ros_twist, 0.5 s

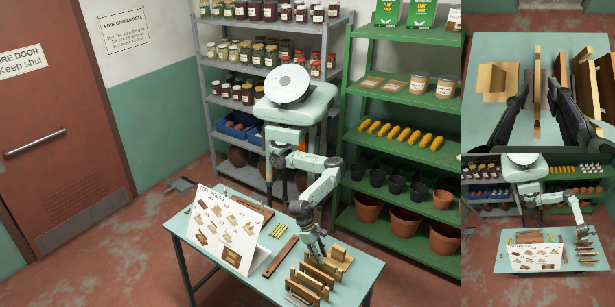R 729 389 907, 10 44 -89, 98 -21 0, 36. Base. Camera 1753 653 2105, -71 -46 -53, -49 86 -10

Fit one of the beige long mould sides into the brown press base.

twist: {linear: {x: -0.001, y: 0.000, z: -0.069}, angular: {x: 0.00, y: 0.00, z: 0.00}}
gripper: {position: 0.036}
cmd_vel: {linear: {x: 0.000, y: 0.000}, angular: {z: 0.000}}
